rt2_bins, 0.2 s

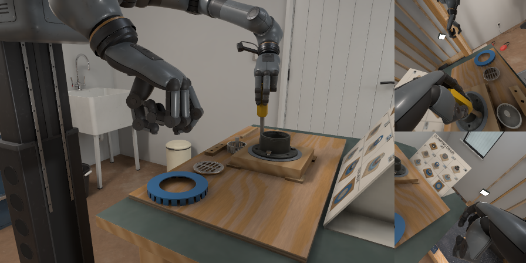R 482 -203 204, 1 0 -100, 99 16 1, 9, tips 17 29 107, 25 64 109, 6 44 75, -13 40 67. L 521 273 192, 1 0 -100, -24 97 0, 19, tips 17 -29 123, 25 -64 124, 6 -66 124, -14 -42 56. Base. Camera 690 -535 319, -41 87 -27, 91 42 0

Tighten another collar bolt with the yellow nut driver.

0 128 128 128 128 128 128 231 128 128 128 128 128 128 128 128 128 128 128 128 129 130 128 129 128 44 243 128 128 128 128 128 128 128 128 128 128 128 128 128 128 128
